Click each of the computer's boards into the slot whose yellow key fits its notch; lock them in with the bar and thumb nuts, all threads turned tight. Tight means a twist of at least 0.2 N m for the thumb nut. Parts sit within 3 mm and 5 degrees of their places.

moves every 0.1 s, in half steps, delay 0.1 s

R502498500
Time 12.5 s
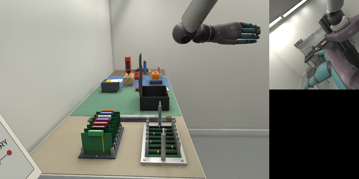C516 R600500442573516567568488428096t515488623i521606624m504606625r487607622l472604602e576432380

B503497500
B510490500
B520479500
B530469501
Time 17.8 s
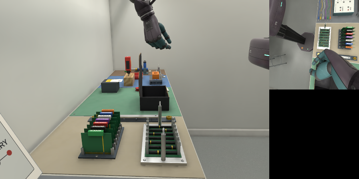C516 R534510456565562544477571434006t515532624i515561625m506544575r490540566l479539560e562410410

R469512476507538527500
R469514478507538527500
R469514478507538527500
R471514477507540525500
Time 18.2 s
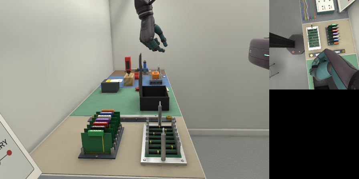C516 R528512452563570533452569446006t515531624i515561625m506544575r490540566l479539560e564408409

R471514477505540525500
R471514477505540524500e505492485
R473516479505540524500
R473516479505542524500
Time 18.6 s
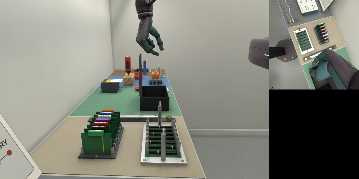C516 R522516447559579519429561464006t515531624i515561625m506544575r490540566l479539560e566407407

R473516479503542524500
R473516479502542522500
R476516480502542522500
R476518480502542520500
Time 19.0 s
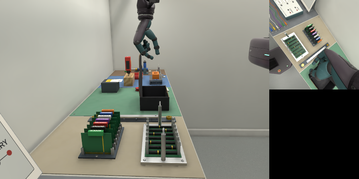C516 R517519443551586506415551485006t515531624i515561625m506544575r490540566l479539560e567405405

R476518480502542520500
R478520482500542520500
R478520482500542520500
R480520482500544520500
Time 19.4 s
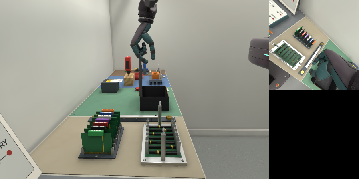C516 R512523439541591494409541508006t515531624i515561625m506544575r490540566l479539560e568405404

R480520482500544520500
R480520482500544520500
R480520484500542518500
R480522482500542518500
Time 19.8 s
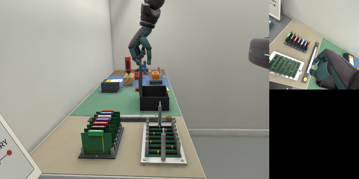C516 R508526436529595486410532529006t515531624i515561625m506544575r490540566l479539560e567405401

R482522483500544518500
R482522483500544518500
R484522483498544519500
R482524483498544519500
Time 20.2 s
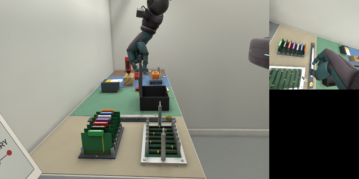C516 R503531432512597479419522554006t515531624i515561625m506544575r490540566l479539560e566405399

R484524483498544519500
R484526483500542518500
R486526482500542518500
R484526483500544518500
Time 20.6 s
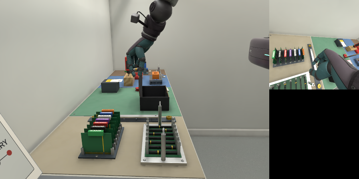C516 R500536429496597478433514573006t515531624i515561625m506544575r490540566l479539560e563407398

R487526484500544518500
R487526484500544518500e477520507
R487528484500544518500e476522511
R487528486500544520500e472526504
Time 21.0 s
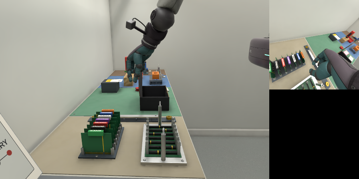C516 R496540427479596481454508588006t515531624i515561625m506544575r490540566l479539560e559410398

R489528484500542520500e466530493
R488528482500542520500e464532485
R488528482500542518500
R489530484502544518500
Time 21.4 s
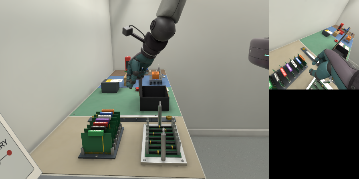C516 R493545424466593487474504596006t515531624i515561625m506544575r490540566l479539560e554415396

R489530484502544520500
R489532484504544520500
R489532486504542520500
R494524489503532516500
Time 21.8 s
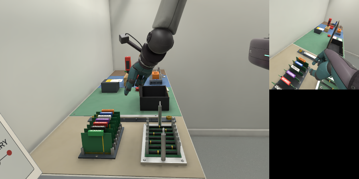C516 R490550422453589499500501600006t515531624i515561625m506544575r490540566l479539560e547423391

hold
hold
R502500502
hold
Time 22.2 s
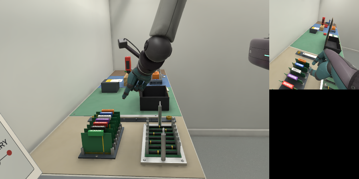C516 R490552421450587504507500600006t515531624i515561625m506544575r490540566l479539560e545425390

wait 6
R503496504
hold
hold
hold
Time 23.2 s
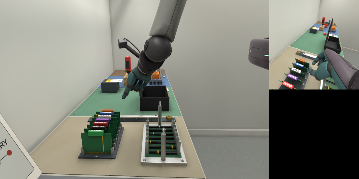C516 R490551421450587503507500600006t515531624i515561625m506544575r490540566l479539560e545425390

R488506513
R472512524
R446524544
R427532553
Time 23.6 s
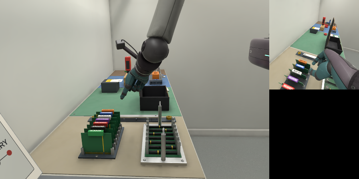C516 R484554426450587503507500600006t515531624i515561625m506544575r490540566l479539560e543428391

R420544559
R425552556
R449554541
R474548524
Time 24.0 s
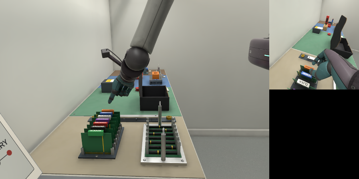C516 R472563434450587503507500600006t515531624i515561625m506544575r490540566l479539560e536439397

R491530508
R500514502
hold
hold
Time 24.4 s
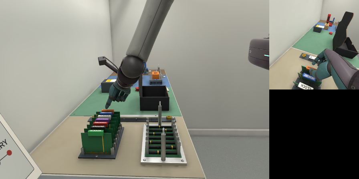C516 R471566435450587503507500600006t515531624i515561625m506544575r490540566l479539560e534443398

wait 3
R502510500
R502520500
R502530500
R502528500
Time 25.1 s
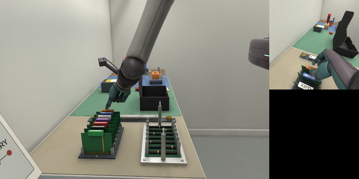C516 R471568435450587503507500600006t515531624i515561625m506544575r490540566l479539560e533446397

R502520502
R502508502
hold
Rt500504500i500496500
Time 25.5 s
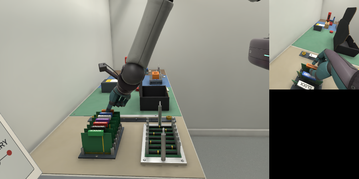C516 R471572435450587503507500600006t515531624i515561625m506544575r490540566l479539560e532448397

hold
Rt500504500i501496500
Rt500499500i500499500
Rt500504499i501495499m500500499r500500499l500500499
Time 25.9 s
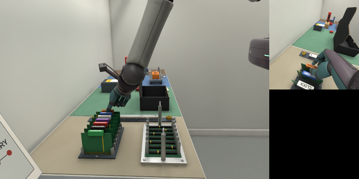C516 R471572435450587503507500600002t515534624i516559626m506543575r490540566l479539560e532448397

Rt501509497i501491497m500500497r500500497l501500497
R502496500t501511496i502490496
R502482500m500500497r500500497l501501497
R502462502t501511497i502490497m500500497r500500497l501500497
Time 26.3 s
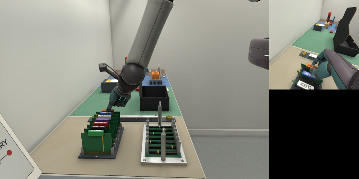C516 R471571435450587503507500600001t515535624i516557625m506544572r490540563l479539557e533447397

R502440502500502500500m500500497l500500498
R502424502m500500497r500500497l500500498
R504404499
R509390496i501489496m500500497r500500497l500501498
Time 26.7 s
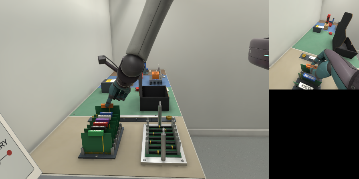C516 R471561434450587504508500600000t515535624i517557626m506544568r491540560l479539554e537438398

R541406482502502500500
R578438464m500500497r499501498l500501498
R607472446
R616488440m500501497l500501499
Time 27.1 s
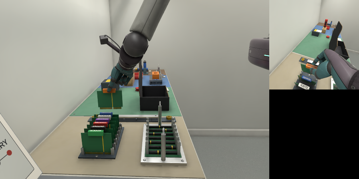C516 R481547429450587505509499600000t515535624i516557625m506544565r490541557l479541552e545424395

R620496439500502500500r500502499
R620500439
R620500439500502500500
R621500441e522482455
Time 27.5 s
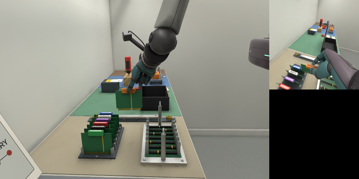C516 R499546420450587506510499600001t515535624i516557625m506545563r490542556l478541551e550419389

R617504444500502500500
R606510448500502500500
R580530462
R551552478
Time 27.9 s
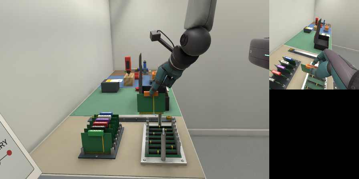C516 R518547410450586506511499599001t515535624i516557625m506545563r490542556l478541551e552418381

R525562491
R509556496
R504536499
hold
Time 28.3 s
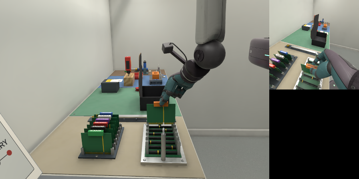C516 R522558407450587506511499599001t515535624i516557625m506545563r490542556l478541551e545428378

hold
hold
hold
hold
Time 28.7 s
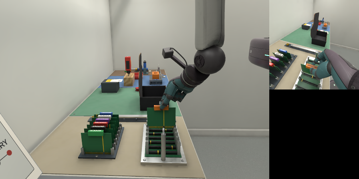C516 R522558407450587506511499599001t515535624i516557625m506545563r490542556l478541551e544428378

hold
R502502502
R502506502502502502500
R504510501
R502512502
R502512502
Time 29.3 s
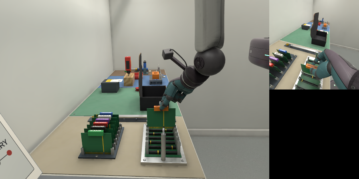C516 R522559407450586508512498599001t515535624i516557625m506545563r490542556l478541551e543430377

R503512504
R503512504t503511497r500501499
R504512501
R502510502
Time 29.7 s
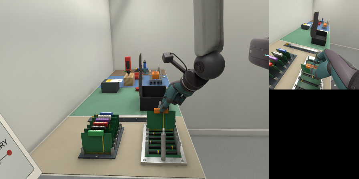C516 R523562408450586508512498599001t516535624i516557625m506545563r490543556l478541551e541433377

hold
R502500502
hold
hold
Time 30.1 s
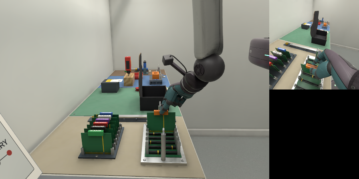C516 R523563408450586508512498599001t516535624i516557625m506545563r490543556l478541551e541434377

R502506502t502519493i503482492m500500501r500500501
R502514502t504529486i506472485
R502520502t504531485i506470484
R502522502t505532485
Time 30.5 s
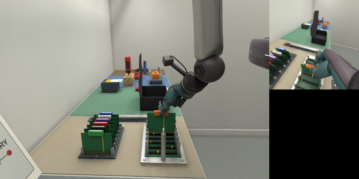C516 R523564408450586508512498599000t516536624i516557625m506545563r490543556l478541551e540436377

R502522502t505531485m500500499r499500499
R502522502i506469484
R502524502
R502524502
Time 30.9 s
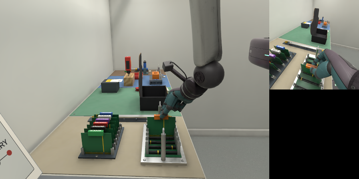C516 R523568408450586508512498599000t516537624i516557625m506545563r490543556l478541551e538440376

R502524502
R502522502
R502526500
R500528500
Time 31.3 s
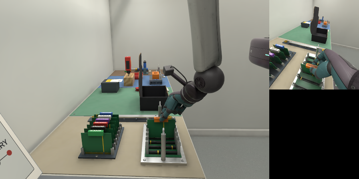C516 R523571408449586508512497599000t517536624i516556625m506545563r490543556l478541551e536443375

R500528500
hold
hold
hold
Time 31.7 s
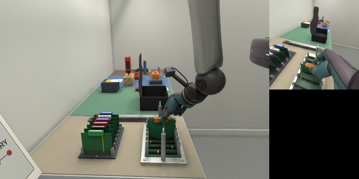C516 R523571408448585508512497599000t519537623i517557625m506545563r490543556l478541551e536443375

R498510502t500516494i502483493
R498498502t499500500i500499500
R498494502t500498500i500502500
R498494500t501497500i501504500
R500484500i500503500
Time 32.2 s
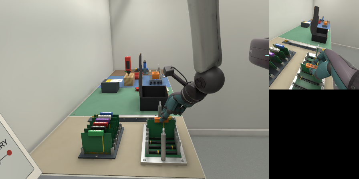C516 R523571408450586508512498599003t517534624i516559626m506545563r490543556l478541551e537442376

R500468502i500502500
R493446505t499500500i499502500m500500502r500499502l500499502
R480434512500498500500t498499501m500499505r500498504l500499503
R445444523t497499501m500497506r500499503
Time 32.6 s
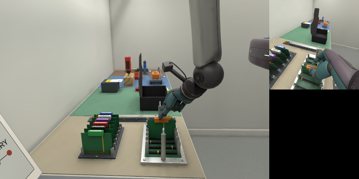C516 R522565408450586508512498599006t518532624i516562626m506545564r490542557l478541552e541434377

R417464535498498500500m500499506r500499506l501499505
R394484542498498500500
R387494545m500501504r500499505l501499504
R385500546498498500500m500500502r500500502
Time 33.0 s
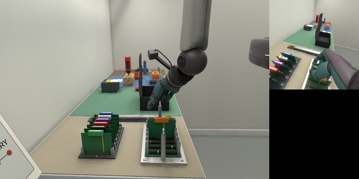C516 R505559414450586506510499599006t515531625i516562626m506543571r490540564l479539558e542430384

R385500548m500500502r500500502
R385502548498496500500m500500502l500500501
R387502545
R393510544
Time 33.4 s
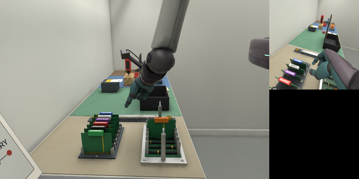C516 R487559421450586505509499600006t515531625i516562626m507543573r490540566l478539559e539434390

R404520540500498500500
R432532528
R464536515
R489528506
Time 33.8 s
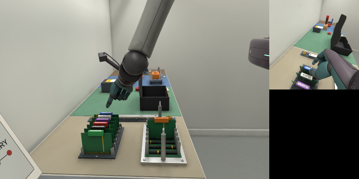C516 R471563427451587504508499600006t515531625i516562626m507543574r490540566l478539560e535442394

hold
hold
hold
hold
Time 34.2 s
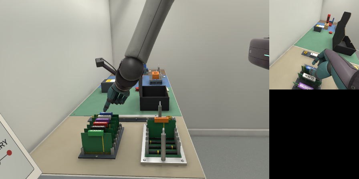C516 R470566427450587504508499600006t515531625i516562626m507543574r490540566l478539560e534444394

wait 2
R502510500
R502522500
R502530500
R502528502
R502518502
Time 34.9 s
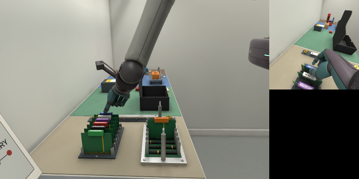C516 R470570427450587504508499600006t515531625i516562626m507543574r490540566l478539560e533447394

hold
hold
Rt499506500i500495500
hold
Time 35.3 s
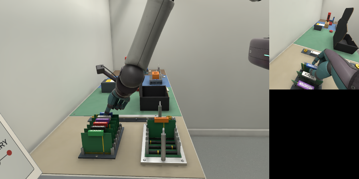C516 R470572427450587504508499600006t515532625i516562626m507543574r490540566l478539560e532448394

Rt500506500i501494500
Rt500502499i500497499
Rt501507497i501493497m500500499r500500499l501500499
Rt501511496i501489496m500500497r500500497l501500497
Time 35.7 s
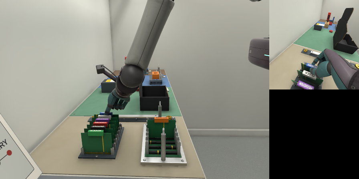C516 R470572427450587504508499600001t515535625i516559626m507543574r490540566l478539560e532448394

R502496502t501513496i502489496
R502480502i502489496m500500497r500500497l501500497
R502462502m500500497r500500497l501501497
R502440502m500500497
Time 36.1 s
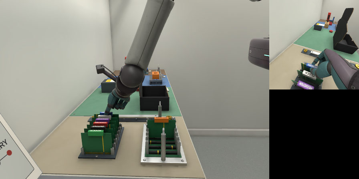C516 R470570427450587504508499600000t515536624i516558625m507543570r490540562l479539556e533446394

R502424502m500500497r500500497l500500498
R504402501m500500497l500500498
R509390496500502500500t502512496m500500497r500501497l500500498e547416501
R541408480
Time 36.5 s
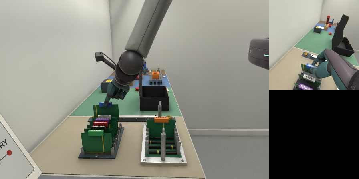C516 R471557427450587504508499600000t514536624i516558625m507544567r490540559l479540553e539434395

R578440460m500500497r500501498l500501499
R607472446500502500500
R618488440
R620496439500502500500m500501499r500501499l500501499
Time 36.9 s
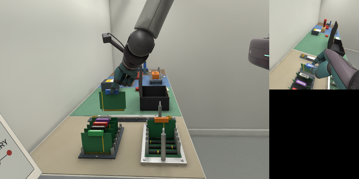C516 R483546420450587505509499600000t515536624i516558625m507544564r490541557l478541552e547423389

R620500439502502500500
R620500439
R620500439
R615502442500502500500
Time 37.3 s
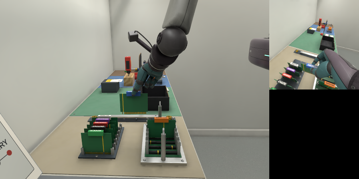C516 R504546409450586506510499599000t515536624i516558625m507545563r490542556l478542551e552418382

R606510448
R578532462
R551552478
R522562489
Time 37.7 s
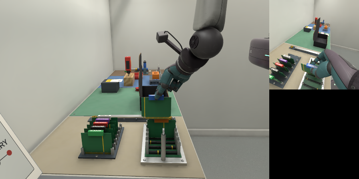C516 R520549401450586507511499599000t515536624i516558625m507545563r490542556l478542551e550421376

R510556498
R504538501
hold
hold
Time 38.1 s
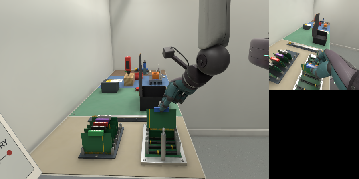C516 R522559400450586507511498599000t515536624i516558625m507545563r490542556l478542551e545429373

hold
hold
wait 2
R502500502
R504504501500502500500
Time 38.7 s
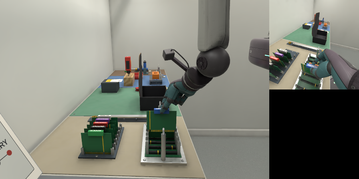C516 R522559400450586507511499599000t515536624i516558625m507545563r490542556l478542551e545429373

R504510501
R502512502
R502512502
R502512502
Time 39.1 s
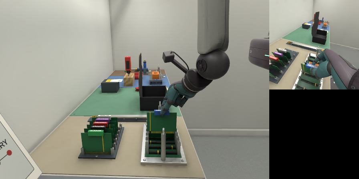C516 R522561400450587507512498599000t515536624i516558625m507545563r490542556l478542551e544431373

R502512502
R502512502
R502508502
hold
